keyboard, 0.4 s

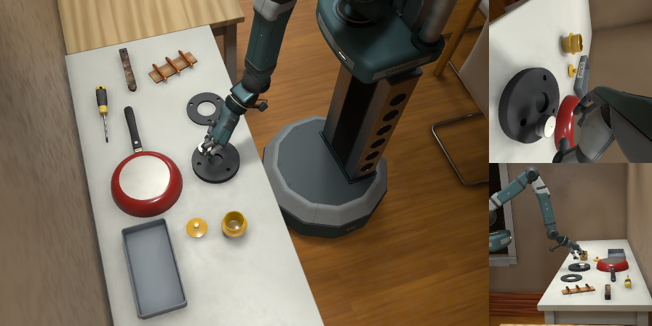R -91 1219 772, -63 76 12, -18 0 -98, 31, tips 16 16 107, 16 79 108, 6 44 74. Base. Camera 1293, 1 87 50, 100 -2 0

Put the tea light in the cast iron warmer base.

> a6 f32 w4
